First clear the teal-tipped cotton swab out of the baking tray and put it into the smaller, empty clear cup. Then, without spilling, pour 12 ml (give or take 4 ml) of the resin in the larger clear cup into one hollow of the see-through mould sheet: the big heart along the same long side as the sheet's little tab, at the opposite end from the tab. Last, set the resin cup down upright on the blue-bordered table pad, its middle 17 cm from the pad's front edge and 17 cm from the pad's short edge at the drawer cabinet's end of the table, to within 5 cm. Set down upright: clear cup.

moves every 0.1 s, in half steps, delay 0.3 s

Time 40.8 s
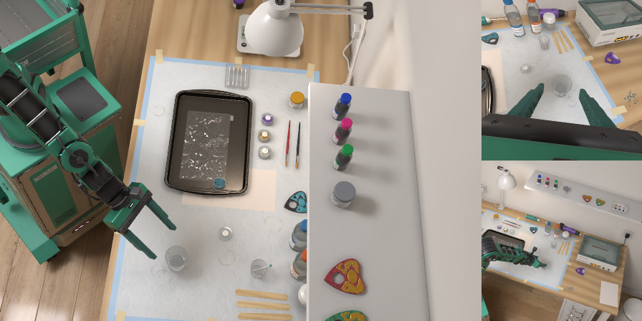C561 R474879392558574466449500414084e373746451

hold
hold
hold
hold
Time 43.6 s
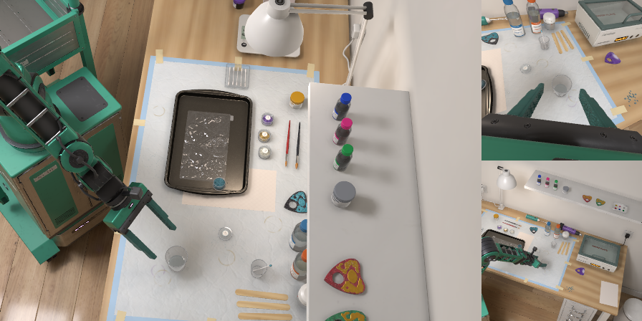C561 R474879392558574466449500414084e373746451

hold
hold
hold
hold
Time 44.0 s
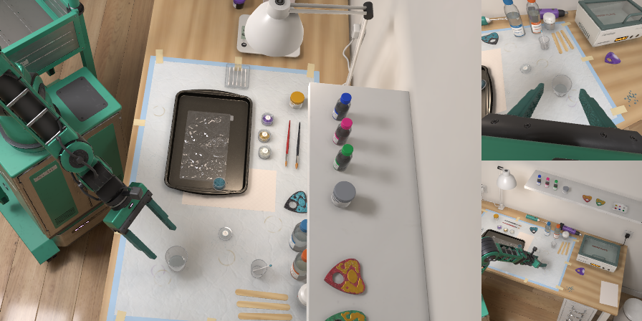C561 R474879392558574466449500414084e373746451

hold
hold
hold
hold
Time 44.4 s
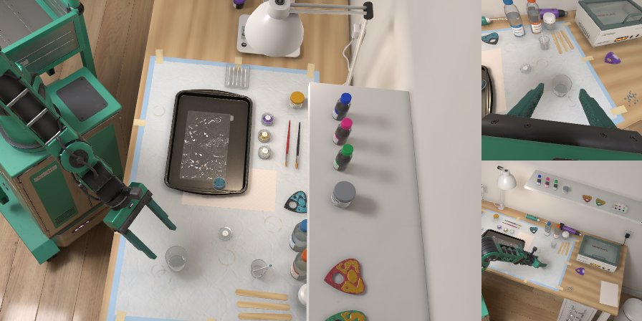C561 R474879392558574466449500414084e373746451

hold
hold
hold
hold
